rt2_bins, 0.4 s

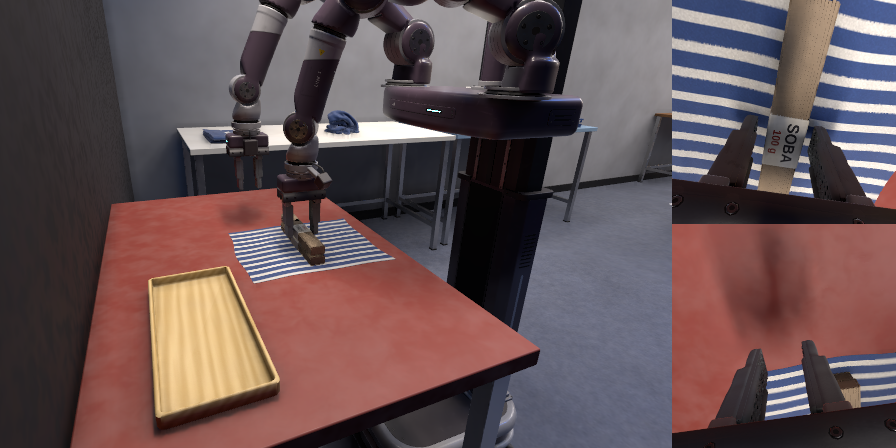R 491 -198 900, 0 0 -100, -100 0 0, 34. L 419 -5 839, 0 0 -100, 100 0 0, 48. Base. Camera 685 785 1174, -38 -85 -36, -92 40 3

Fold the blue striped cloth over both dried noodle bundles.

0 128 128 128 128 128 128 163 129 128 133 128 128 128 124 128 128 128
